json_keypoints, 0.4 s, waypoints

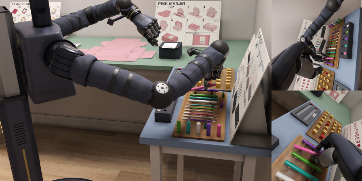R 637 -256 55, -9 8 -99, 60 80 1, 0, tips 15 37 124, 16 58 125, 6 44 65, -10 42 59, -21 40 53. L 490 -79 227, 43 -23 -87, 3 97 -23, 9, tips 15 -30 124, 15 -63 125, 6 -44 74, -10 -40 66, -21 -39 60. Base. Camera -205 -1308 615, 40 83 -39, 89 -45 -5
{"right": {"points": [647.7, -265.1, 173.9, 630.7, -264.0, 54.7, 642.7, -248.0, 54.9], "thumb": [15.2, 37.0, 124.3], "index": [15.9, 57.6, 125.1], "middle": [6.3, 44.4, 65.5], "ring": [-9.7, 41.9, 58.9], "little": [-21.4, 40.5, 53.0]}, "left": {"points": [438.8, -52.5, 331.9, 490.7, -65.4, 223.5, 489.8, -93.6, 230.3], "thumb": [14.8, -29.7, 124.5], "index": [15.4, -63.3, 125.1], "middle": [6.3, -44.1, 74.4], "ring": [-9.8, -40.0, 65.9], "little": [-21.4, -39.0, 59.8]}, "base": [0.0, 0.0, 0.000]}

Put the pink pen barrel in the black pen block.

{"right": {"points": [558.0, -225.3, 209.3, 588.6, -249.0, 95.2, 596.7, -230.7, 95.4], "thumb": [15.9, 42.5, 122.4], "index": [16.7, 52.7, 123.5], "middle": [6.3, 44.3, 65.2], "ring": [-9.8, 42.1, 58.9], "little": [-20.8, 40.2, 52.9]}, "left": {"points": [438.8, -52.5, 331.8, 490.8, -65.4, 223.4, 489.9, -93.6, 230.2], "thumb": [14.8, -29.5, 124.3], "index": [15.3, -63.8, 125.2], "middle": [6.2, -44.0, 74.3], "ring": [-9.9, -40.1, 65.3], "little": [-20.9, -39.0, 59.0]}}
